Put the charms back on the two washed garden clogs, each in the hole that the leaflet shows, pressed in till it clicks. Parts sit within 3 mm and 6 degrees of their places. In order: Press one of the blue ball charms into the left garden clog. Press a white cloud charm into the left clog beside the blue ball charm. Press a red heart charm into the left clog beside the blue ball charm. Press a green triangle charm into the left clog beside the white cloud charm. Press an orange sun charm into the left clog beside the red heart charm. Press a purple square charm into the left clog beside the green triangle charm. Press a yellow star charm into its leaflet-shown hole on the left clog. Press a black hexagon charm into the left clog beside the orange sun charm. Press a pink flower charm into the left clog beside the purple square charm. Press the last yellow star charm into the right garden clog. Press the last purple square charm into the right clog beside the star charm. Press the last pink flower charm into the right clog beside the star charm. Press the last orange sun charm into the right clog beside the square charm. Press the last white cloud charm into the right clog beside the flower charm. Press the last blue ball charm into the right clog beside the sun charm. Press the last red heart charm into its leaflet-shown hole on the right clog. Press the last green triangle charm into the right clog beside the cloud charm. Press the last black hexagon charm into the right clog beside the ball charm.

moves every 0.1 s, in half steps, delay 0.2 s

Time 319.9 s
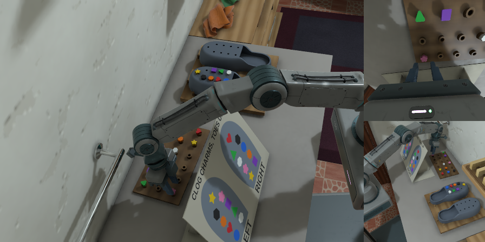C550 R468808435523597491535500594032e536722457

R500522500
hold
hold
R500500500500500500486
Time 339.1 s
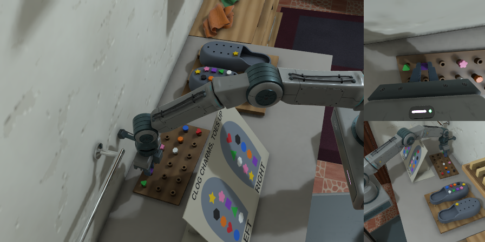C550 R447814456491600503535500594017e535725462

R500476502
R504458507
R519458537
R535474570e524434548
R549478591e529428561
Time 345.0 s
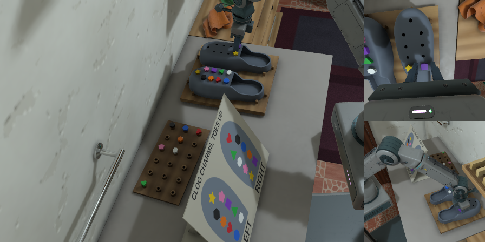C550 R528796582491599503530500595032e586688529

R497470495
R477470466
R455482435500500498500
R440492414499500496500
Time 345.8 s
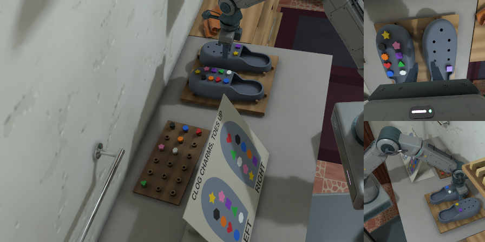C550 R513791561493600503531500595032e578683517

R437504408500502498500
R437506408499500496500
R435510409
R435512409500502498500
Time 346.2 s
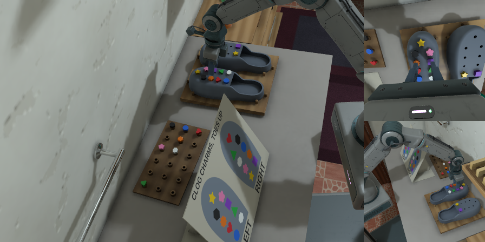C550 R500792541494600502532500595032e570684508

R437512408500502498500
R437512408
R437516410498500499500e457530467
R437518410498502499500e457536467
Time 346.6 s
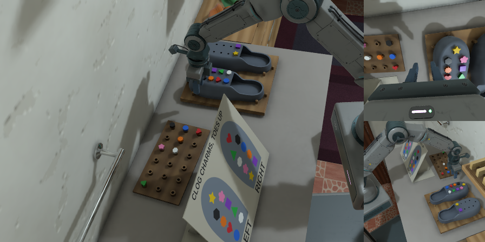C550 R486794522496600502533500594032e560688499

R435520411500502498500
R435522409500502498500
R437526410
R440530412498500499500
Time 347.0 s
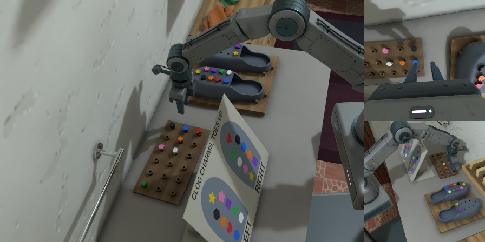C550 R473798503498600501534500594032e551697491

R440530416498500499500
R447528426500502498500
R459524442500502498500
R472516461
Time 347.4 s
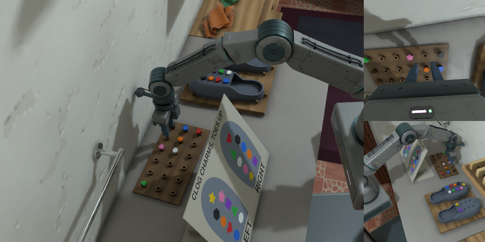C550 R461805485500600500535500594032e542709481

R482510478
R491504490
hold
hold
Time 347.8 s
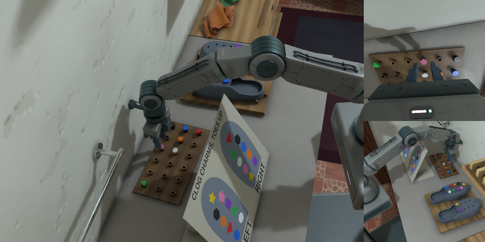C550 R456807479500600500535500594032e539715478

hold
R500518500
R500536500
R500538500
R500522500
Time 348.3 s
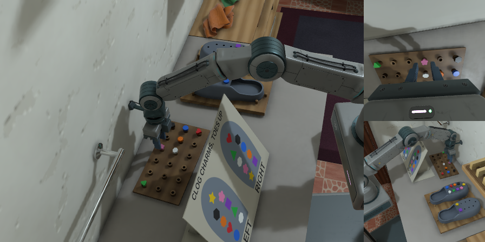C550 R456810479500600500535500594032e538717478

R500508500
R500502500
hold
R500500500500500500485
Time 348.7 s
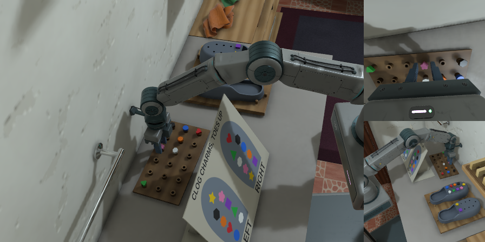C550 R456814479500600500535500594032e537719478

hold
hold
hold
R500496500
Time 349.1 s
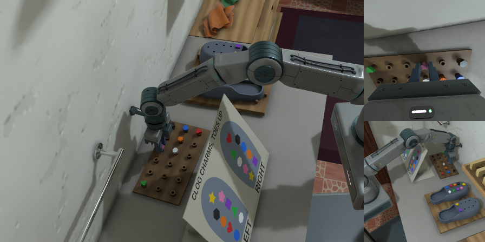C550 R456814479500600500535500594020e537719478

R500476500500500500497
R505456505500500500497
R522452532
R542462564
R556466585500498500500
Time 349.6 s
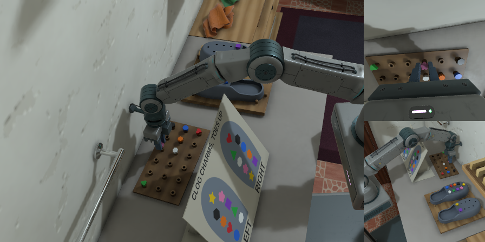C550 R457808480500600500535500594020e540713479

R560466588
R560466588
R561468590500498498500
R561472592
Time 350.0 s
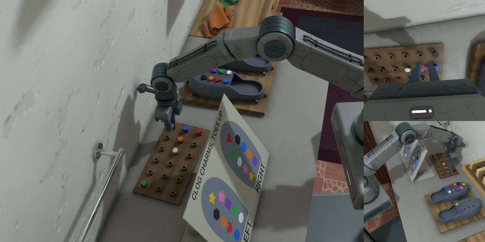C550 R468801497499600500534500594020e548700489

R561472590
R561474590500498500500
R561476590
R561478592e544476547
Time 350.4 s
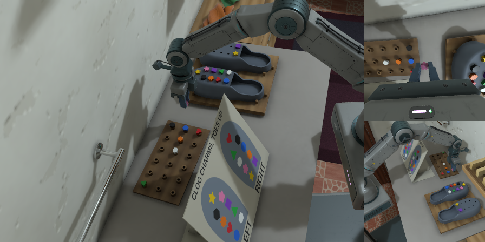C550 R481794517500600500533500594020e557692498

R561480592502498500500e542480547
R562482594
R561486592
R562488594
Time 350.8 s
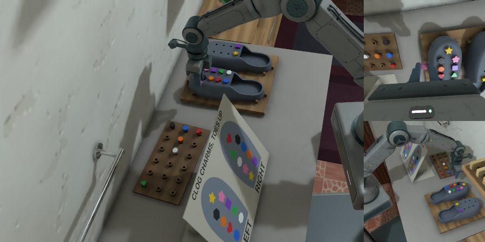C550 R494790536500600500531500595020e567687508

R562492594500498498500
R562496594
R559500591500498500500
R552502578
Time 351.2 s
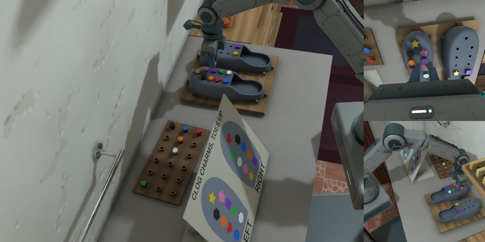C550 R507788556500600500531500595020e574686516

R542504562
R529506542
R517504527
R507502513
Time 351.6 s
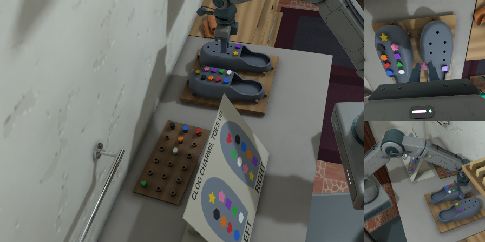C550 R517788571500600500530500595020e578688523

hold
hold
hold
R498508500500484500500
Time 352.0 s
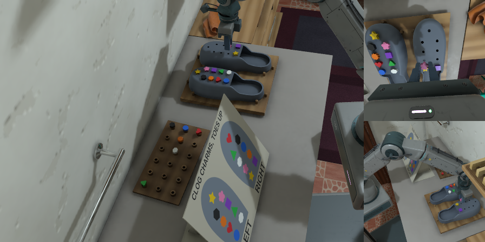C550 R519789574500600500530500595020e579688523

R498518500500470500500
R498524500500472500500
R500522498500484500490
R500522498500492500490
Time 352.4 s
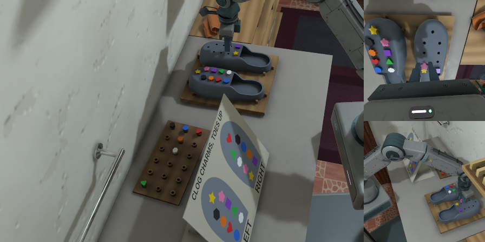C550 R518792574500600500515500599020e579690525

R500524500500498500490
R500530500500500500500
R500534500
R498540500
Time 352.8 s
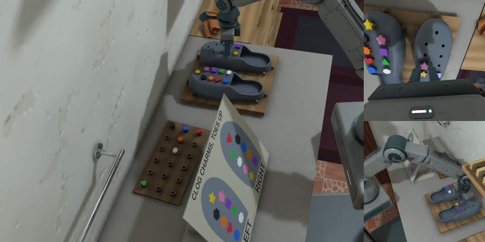C550 R518796574500600500512500599019e578692526

R498534500
hold
R498532500
R498512500
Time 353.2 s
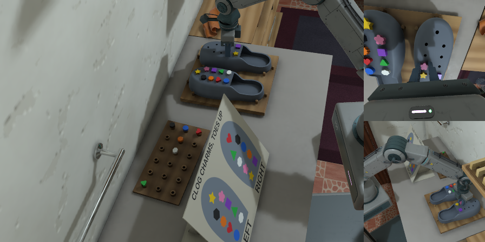C550 R518797574499600500512500599020e577693526

R500494500
R500490500
R500490500
hold
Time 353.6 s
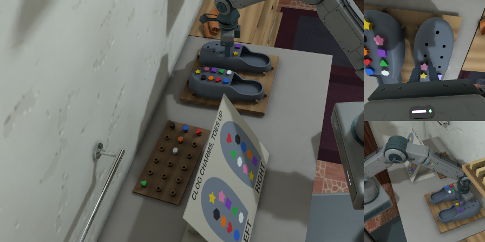C550 R518797574500600500512500599019e578692526

hold
hold
hold
hold
R500502500
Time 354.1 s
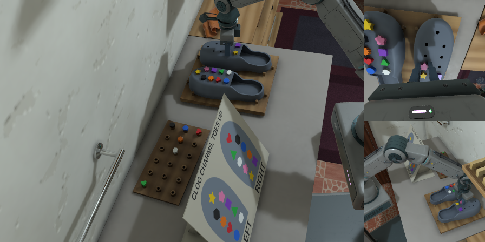C550 R518796574500600500512500599019e578692526

R502506500500498500513
R502506500
hold
hold
hold
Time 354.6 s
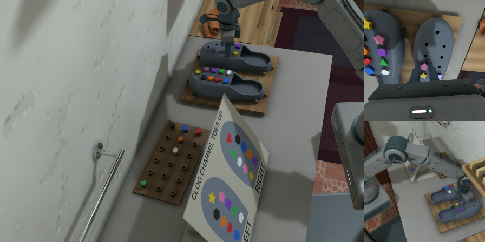C550 R518797574500600500511500599019e578692526

hold
R500498500
R500482500
R497468495
